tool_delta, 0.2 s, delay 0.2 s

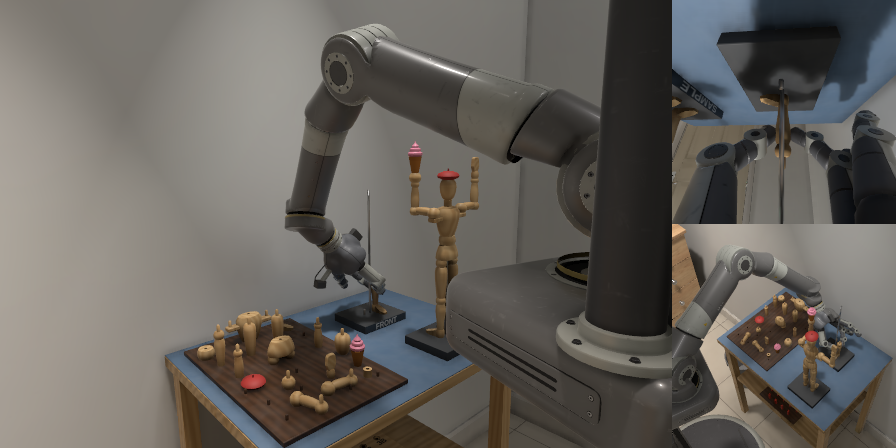R 82 365 1093, 56 72 41, -56 -4 83, 15, tips 0 -22 175, 30 101 174, 0 17 178, -30 95 176. Camera 454, -1 19 98, 100 3 0

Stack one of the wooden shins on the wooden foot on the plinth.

R501500501500500500506t500496500i500501500m500504500r500500500
